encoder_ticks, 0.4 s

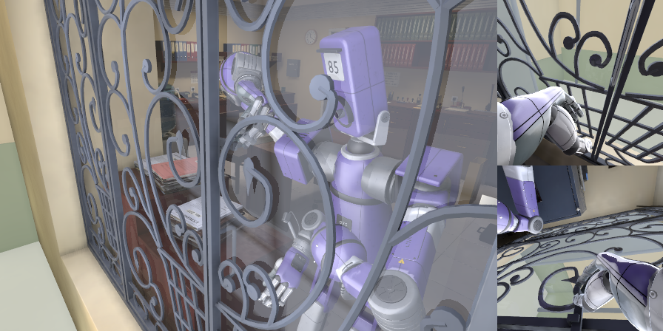R joints -19 134 68 109 -54 39 141, 424 -40 1449, 70 13 -71, -1 99 17, 8, tips 14 36 124, 20 59 125, 4 60 125, -13 54 122. L joints 77 19 -101 136 15 -113 157, 340 -33 1027, 36 -45 -82, -79 -62 0, 44, tips 15 -18 124, 21 -76 125, 4 -76 125, -13 -76 122. Torso joints 528. Camera 821 429 1623, -62 -70 -35, -75 66 2
1837,3572,2824,3284,1430,2495,3648,8,14,36,124,20,59,125,4,60,125,-13,54,122,2927,2264,893,3590,2220,759,3835,44,15,-18,124,21,-76,125,4,-76,125,-13,-76,122,528

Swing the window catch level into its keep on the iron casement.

1844,3590,2830,3277,1424,2532,3647,0,16,59,115,20,44,119,4,52,122,-13,54,122,2927,2262,893,3593,2219,755,3836,44,15,-18,124,22,-77,126,4,-76,126,-12,-76,122,528
